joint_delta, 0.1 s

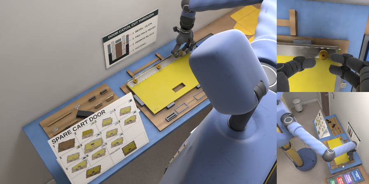R joints 89 78 -121 90 -59 0 -155, 580 -744 46, -1 0 -100, -23 -97 0, 31, tips 0 -27 159, 15 26 160, -15 26 160. Torso joints 911. Base. Camera 17 407 1402, 36 -46 -81, -79 -62 1

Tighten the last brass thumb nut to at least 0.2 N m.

R490494498493510498500501t500499500i500501499m500500500 B500500500
